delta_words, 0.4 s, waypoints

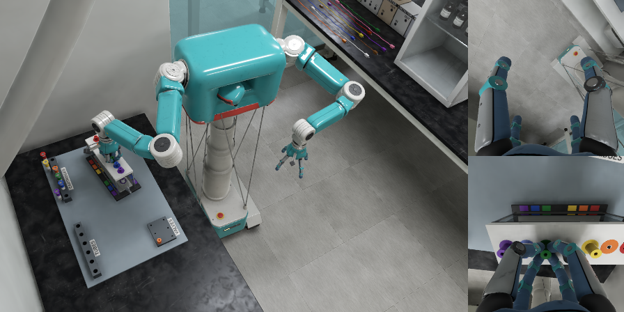R -378 1323 984, 0 100 0, 10 0 99, 10, tips 0 -12 122, 11 0 123, 0 11 123, -12 0 123. L 374 1331 1014, 0 100 0, -90 0 -44, 126, tips 0 73 123, 73 0 123, 0 -73 123, -73 0 123. Base. Camera 1483, 7 79 61, 100 -9 0

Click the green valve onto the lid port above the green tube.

R down 14 tipaway 0 close 10t500520487i470500477m500470476r531500476 L left 1 B500500500
